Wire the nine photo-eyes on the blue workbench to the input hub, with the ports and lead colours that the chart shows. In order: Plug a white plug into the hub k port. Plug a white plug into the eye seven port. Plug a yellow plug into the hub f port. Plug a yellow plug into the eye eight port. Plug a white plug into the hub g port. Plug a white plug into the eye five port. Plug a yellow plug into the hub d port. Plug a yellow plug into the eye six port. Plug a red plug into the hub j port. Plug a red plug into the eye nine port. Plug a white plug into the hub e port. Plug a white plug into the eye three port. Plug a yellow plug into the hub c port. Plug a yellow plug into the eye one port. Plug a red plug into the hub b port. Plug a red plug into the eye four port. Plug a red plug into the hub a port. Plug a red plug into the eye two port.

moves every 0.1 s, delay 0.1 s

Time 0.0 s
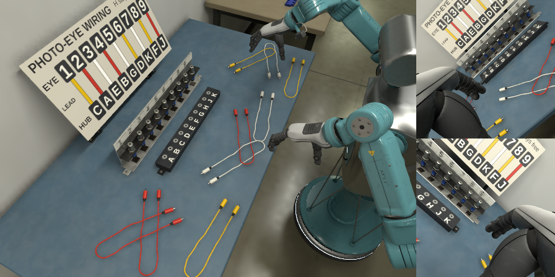C553 R556663469500600500410500544096t515488623i521606624m504606625e626640509 L560656355500600500590500456096t515512623i521394624m504394625e609654296

hold
R500498500 L500498500
R501493499e498501499 L501494499e502494499
R502487499e497499497 L502488499e504487498
R502482499e499494496 L502483499e506480498
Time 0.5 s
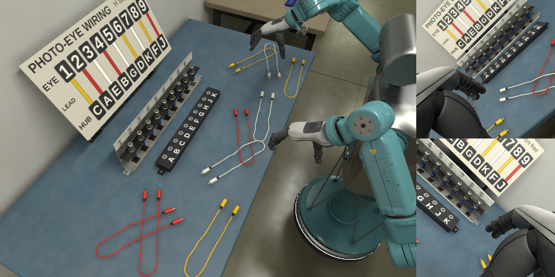C553 R556660469500600500410500544096t515488623i521606624m504606625e625639508 L560653355500600500590500456096t515512623i521394624m504394625e610651296

R501479500501500501500e500490494 L501479500500500501500e508475498
R500475500e501487492 L500474500e510470499
R501475500500500500500e501485492 L501475500e509470499
R500477499e502484492 L501477500e507472499
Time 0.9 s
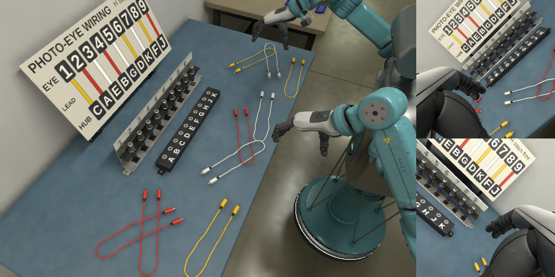C553 R557649469499600500410499543096t515488623i521606624m504606625e626634505 L561643355499600500590501456096t515512623i521394624m504394625e614639295

R500479500e503484493 L500479500e506474499
R500481500e503485494 L499481500e506476499
R500482500e502486495 L500482500e505478498
R500479500e502484493 L500479500e505475499
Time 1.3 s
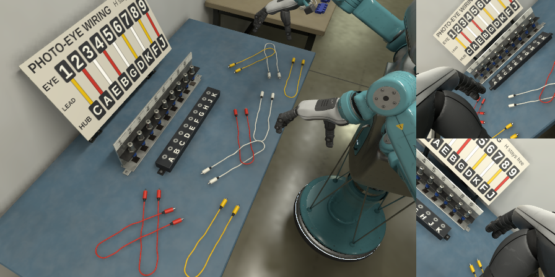C553 R557641469499600500410499544096t515488623i521606624m504606625e627627502 L561634355499600500590501456096t515512623i521394624m504394625e616628295

R500479500e503483494 L500479500e505475499
R499480500e503483494 L500480500e505475499
R499480500e503483493 L499480500e505475499
R500481500e503484494 L499480500e504476499
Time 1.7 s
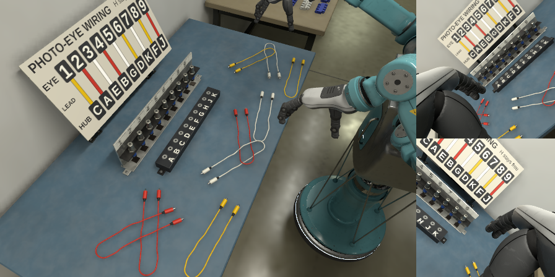C553 R557631469499600500410499544096t515488623i521606624m504606625e628619499 L561625355499600500590501456096t515512623i521394624m504394625e618616295

R500481500e503484495 L500481500e504476499
R499480501e502483493 L500479500e504475499
R499479500e502483493 L499478500e504474500
R499480500e502483493 L499479501e504475500
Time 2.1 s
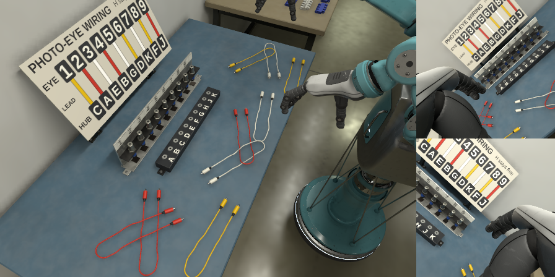C553 R557624469499600500410499544096t515488623i521606624m504606625e629614497 L561617355499600500590501456096t515512623i521394624m504394625e620608294

R499480500e502484493 L499481501e503476500
R500480501e501485493 L499480500e503476500
R500482500e500487493 L499482500e502477500
R499487500e500489495 L500486501500500499500e501481498
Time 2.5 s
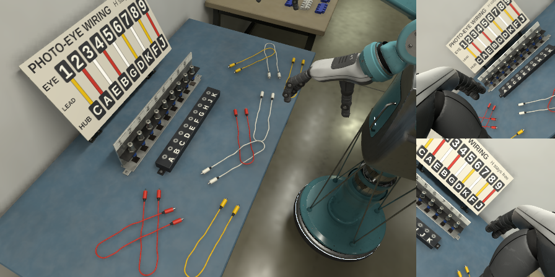C553 R556614469499600500410499544096t515488623i521606624m504606625e629606493 L560607355499600500590501456096t515512623i521394624m504394625e621594295

R499492501e499494496 L499492501e499487498
R499498501500500499500e499501497
Re498501497
R499500500500500500500
